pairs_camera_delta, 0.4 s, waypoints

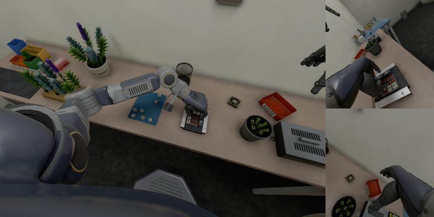R 443 -100 415, 0 52 86, 30 -82 49, 96, tips 15 -12 123, 21 106 124, 4 106 125, -13 107 122, -28 104 102. L 151 30 624, 16 55 82, -95 -14 28, 26, tips 15 -18 124, 15 -75 125, 7 -44 74, -10 -40 66, -21 -39 59. Base. Head 17 59. Camera 1468, 0 -52 -86

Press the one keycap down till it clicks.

R: position x=+0 y=+0 z=+0 rotation rx=-0.1 ry=+0.0 rz=+0.0 | L: position x=+1 y=+5 z=+6 grip=-1 thumb thumb_x=+0 thumb_y=+0 thumb_z=+0 index index_x=+0 index_y=+0 index_z=+0 middle middle_x=+0 middle_y=+0 middle_z=+0 ring ring_x=+0 ring_y=+0 ring_z=+0 little little_x=+0 little_y=+0 little_z=+0 | head pan=+0.0 tilt=-0.1
